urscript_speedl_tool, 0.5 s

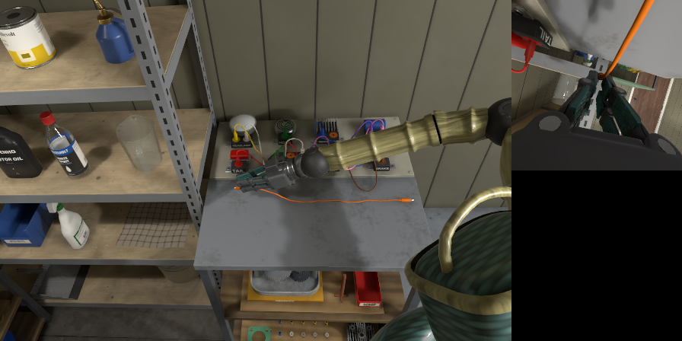R -116 935 817, -92 38 6, -7 0 -100, 11. Base. Camera 1845, -6 73 68, 100 9 0

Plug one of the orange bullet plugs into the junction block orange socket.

speedl(in_tool([-0.057, -0.031, -0.050, 0.06, 0.44, 0.04]), a=5)
rq_move(255)
set_base([0.000, 0.000, 0.000])
